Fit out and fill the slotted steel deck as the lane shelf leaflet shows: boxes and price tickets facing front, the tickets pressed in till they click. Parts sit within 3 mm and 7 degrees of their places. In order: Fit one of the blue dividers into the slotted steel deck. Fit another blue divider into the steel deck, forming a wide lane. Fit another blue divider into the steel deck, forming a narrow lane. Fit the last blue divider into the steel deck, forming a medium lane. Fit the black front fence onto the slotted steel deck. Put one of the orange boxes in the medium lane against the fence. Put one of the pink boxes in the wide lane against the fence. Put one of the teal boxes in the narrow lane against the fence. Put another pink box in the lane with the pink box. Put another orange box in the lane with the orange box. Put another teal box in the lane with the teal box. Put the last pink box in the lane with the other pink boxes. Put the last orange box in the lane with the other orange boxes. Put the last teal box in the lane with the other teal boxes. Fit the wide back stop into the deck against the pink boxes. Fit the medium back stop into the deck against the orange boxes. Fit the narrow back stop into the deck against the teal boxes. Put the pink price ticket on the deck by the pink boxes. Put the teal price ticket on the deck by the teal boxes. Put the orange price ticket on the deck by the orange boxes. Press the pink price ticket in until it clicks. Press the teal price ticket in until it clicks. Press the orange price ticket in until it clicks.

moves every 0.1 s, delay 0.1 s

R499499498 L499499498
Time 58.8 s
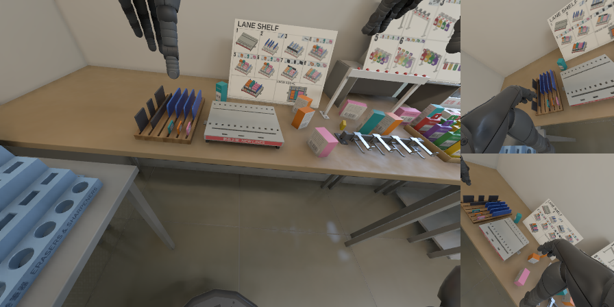C546 R566507320500600500470500595096t515488623i521606624m504606625r487607622l472604602e616520278 L480521317500600500530500405096t515512623i521394624m504394625r487393622l472396602e424498252 E482531

R499496498 L500496498
R500490496501500500500e501493498 L500490497501500500500e501501506
R500482495e501485496 L500482496e502499509
R500475495e500479496 L500475495e503494508
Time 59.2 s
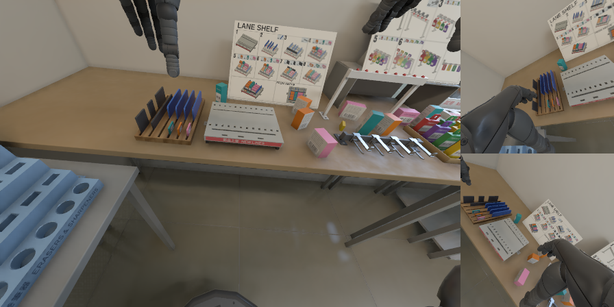C545 R566507320500600500470500595096t515488623i521606624m504606625r487607622l472604602e616521279 L479521318500600500530500405096t515512623i521394624m504394625r487393622l472396602e424500253 E482531

R500471496e497477500 L500471496e506490506
R500470498e496475500 L500470498e508486504
R499473499e497476499 L499473499e507485502
R499476499e499478498 L499477499e506485500
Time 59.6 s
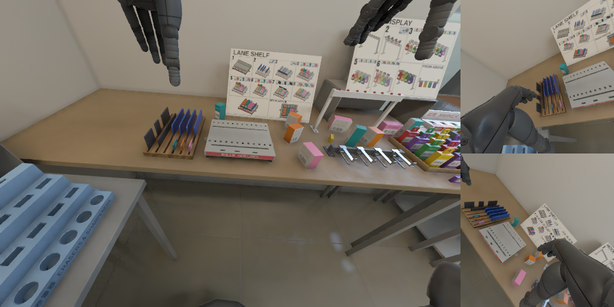C541 R563509328500600500469500595096t515488623i521606624m504606625r487607622l472604602e612523287 L476522325500600501531501405096t515512623i521394624m504394625r487393622l472396602e423509264 E482531

R499476499501500500500e499479498 L499477499501500500500e505485500
R499476499e499479499 L499477499e506484500
R499477499e499479499 L499477499e506484499
R499477500e498479498 L499478499e507484500
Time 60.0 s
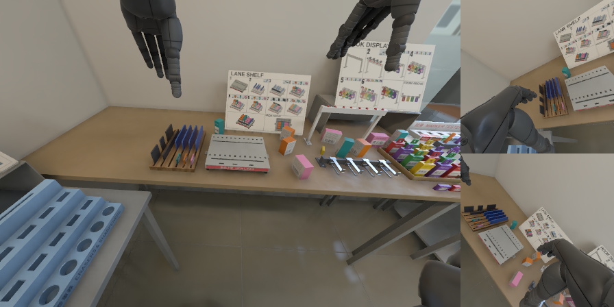C538 R560511335500600501469499595096t515488623i521606624m504606625r487607622l472604602e609526293 L474525332500600501531501405096t515512623i521394624m504394625r487393622l472396602e423514270 E482531

R499479500e499481498 L499480500e506486500
R499480500e499481499 L499481500500500500500e506486500
R498480499500500500500e499480499 L499480500e506486501
R498477499499500500500e498478499 L499478499e507486501
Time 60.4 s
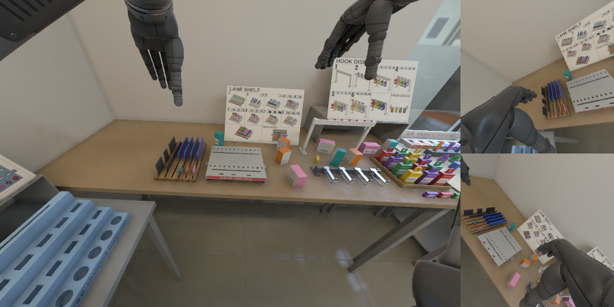C536 R559513340500600501469499595096t515488623i521606624m504606625r487607622l472604602e606529298 L472527337500600501531501405096t515512623i521394624m504394625r487393622l472396602e422519275 E482531

R499478500e498479499 L498478500499500500500e507488502
R499481501e500480498 L498481500e507489503
R499487501e503484497 L499487501e505494504
R499492500 L499494500e505502506
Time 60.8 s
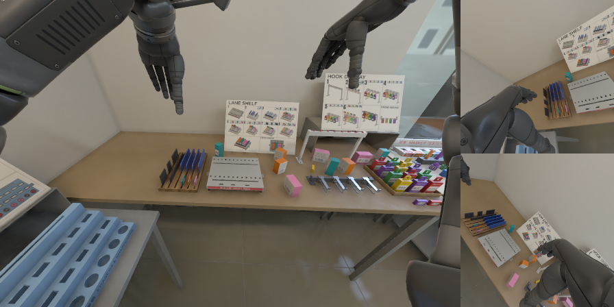C534 R557516346500600500469500595096t515488623i521606624m504606625r487607622l472604602e604532303 L470530343500600500531500405096t515512623i521394624m504394625r487393622l472396602e423524280 E482531

R499497499
hold
hold
R498497498 L499497498
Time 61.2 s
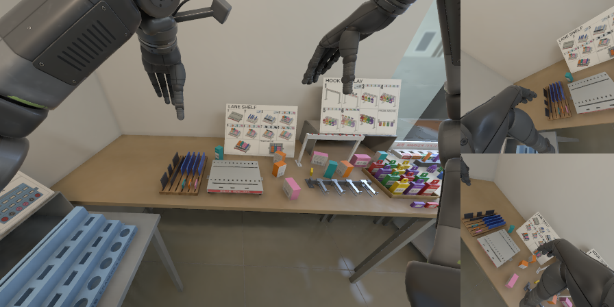C534 R556518347500600500469500595096t515488623i521606624m504606625r487607622l472604602e604532303 L470532344500600500531500405096t515512623i521394624m504394625r487393622l472396602e424528282 E482531

hold
R499498498
Lr500504501
Li501500500m501500500r500524499l501512505
Li502500500m502500500r501558481l504543504
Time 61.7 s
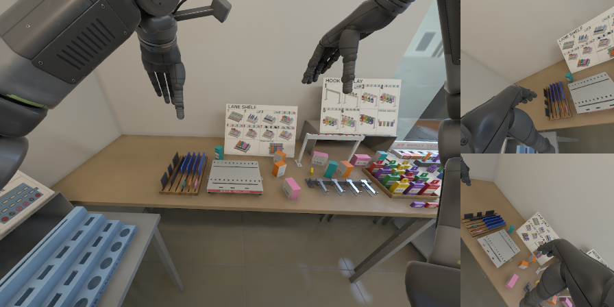C534 R556518347500600500469500595096t515488623i521606624m504606625r487607622l472604602e604532303 L470532344500600500531500405096t515512623i521394624m504394625r487394622l472396602e424527282 E482531

Li502500500r502560455l507563481
Lr503539449l506551456
Ll503523456
Lr501501488l500502475
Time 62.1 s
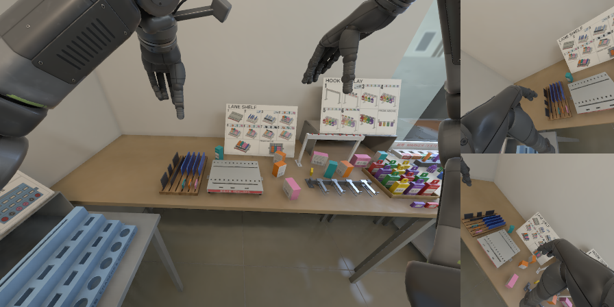C534 R556518347500600500469500595096t515488623i521606624m504606625r487607622l472604602e604532303 L470532344500600500531500405096t515512623i523394624m506394625r489460582l478459586e424527282 E482531

Lr500500497l500499494
R500500498500499499500 L498501498500501499500t500497501i501507501m500504500r500499496l500499497
R501507495500497499500e509504494 L495507497500505499500t500491501i501513501m500509500e489503498
R504517491500494500500e519510486 L489517495500511500500t500489501i500514501m500512500e474506494
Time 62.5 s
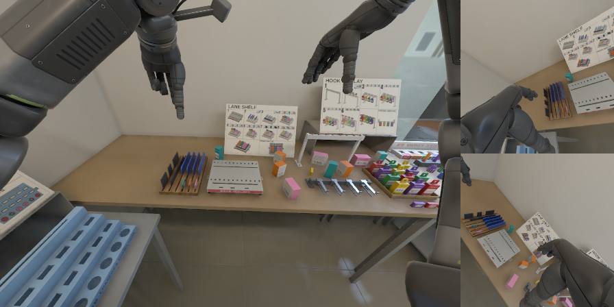C534 R556518347500600500468500595096t515488623i521606624m504606625r487607622l472604602e604532303 L470532344500600500531500405096t515512623i523396625m506395625r490460568l478462562e423528282 E482531

R508532485500489500500e532521477 L481531492500520500500t500488500i500512500m500512500e457516488
R512546481500484500500e537533472 L474544489500527500500t500489500i500511500m500512500e446533486
R515556478500480500500 L469554488500533499500t500488500i500511500m500512500e442547484
R515560477500479501500 L468557488500535499500t500486500i500511500m500512500e448557481
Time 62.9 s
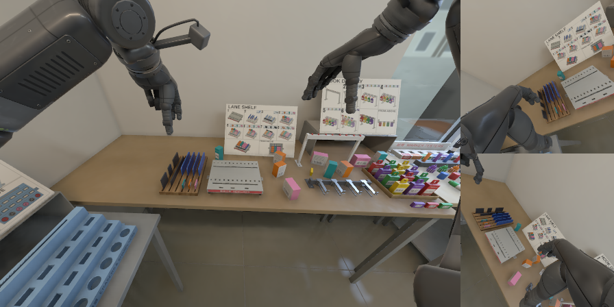C534 R560533342501600500453500588096t515488623i521606624m504606625r487607622l472604602e618544292 L462546341500600500502500400067t515496624i524415626m506411625r490460566l478461560e402539277 E482531

R516561476500478501500 L467558488500536499500t500488500i500512500m500512500e457560479
R516561476500478500500 L467558487500536500500t500489500i500512500m500512500e464558476
R517561475500478500500 L466558487500537500500t500490500i500513500m500512500e470552473
R516560476499479500500 L467559487500536500500t500491500i500506500m500512500e476546473
